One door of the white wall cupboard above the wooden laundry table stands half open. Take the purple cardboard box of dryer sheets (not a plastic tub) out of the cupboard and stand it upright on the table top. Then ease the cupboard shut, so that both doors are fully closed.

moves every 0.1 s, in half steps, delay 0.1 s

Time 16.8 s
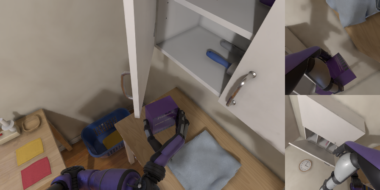C552 R533575215423489563562506578168t526481716i537682718m507683719r478684713l451681680e604675075 L518691357478500597403501478140t530494719i537323720m507333719r478331713l452330685e400740297

L471594530e440506497
L471594528e443504498
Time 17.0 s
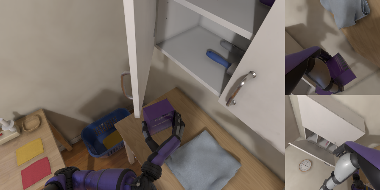C552 R533575215423489563563506578168t526481716i537682718m507683719r478684713l451681680e604675075 L516702361478500597403501478140t530494719i537323720m507333719r478331713l452330685e391742296

L472594525
L473594523499502503500
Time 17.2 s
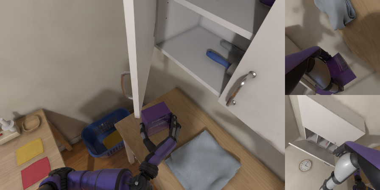C552 R533575215423489563562506578168t526481716i537682718m507683719r478684713l451681680e604676075 L513710363478500597403501478140t530494719i537323720m507332719r478331713l452330685e383742295

L478594520
L482584514e476502495
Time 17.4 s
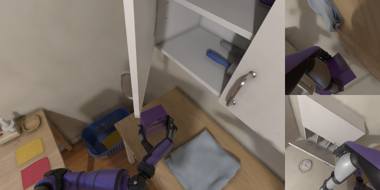C552 R533575215423489563562506578168t526481716i537682718m507683719r478684713l451681680e604676075 L511721366478500598402501478140t530494719i537323720m507332719r478331713l452330685e376743294

L488570507500502500500e490502498
L494550501
